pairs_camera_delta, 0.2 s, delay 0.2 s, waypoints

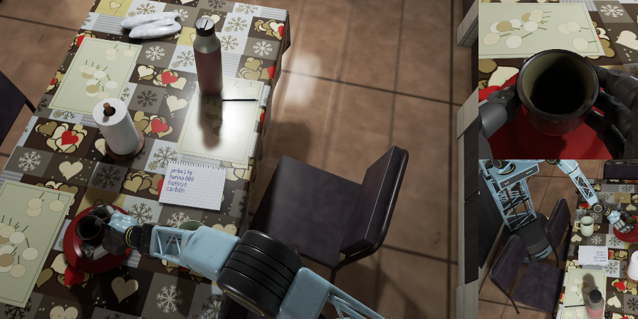R -442 219 1240, -80 2 60, 31 -84 45, 76, tips 0 -52 175, 30 39 178, 0 47 178, -30 44 178. Camera 1281, 0 -47 -88

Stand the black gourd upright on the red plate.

position x=+0 y=+5 z=+9 grip=-15 thumb thumb_x=+0 thumb_y=+15 thumb_z=-2 index index_x=+0 index_y=-4 index_z=+0 middle middle_x=+0 middle_y=-13 middle_z=-1 ring ring_x=+0 ring_y=-8 ring_z=-1
